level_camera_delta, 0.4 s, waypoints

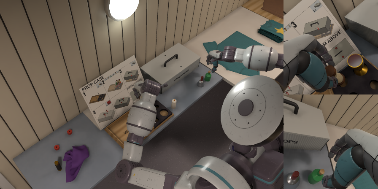R 478 1300 1324, -2 100 4, -19 -5 98, 53, tips 21 21 154, 30 95 155, 6 94 154. L 4 1306 1054, -1 100 2, 54 2 -84, 28, tips 21 -33 153, 30 -82 154, 5 -81 155. Base. Camera 2230, 0 77 64, 100 0 0

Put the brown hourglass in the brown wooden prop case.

R500500500500500500501t500500500i500500500m500501500 L503508497500500500485t502489498i500507498m500503499 B500500500
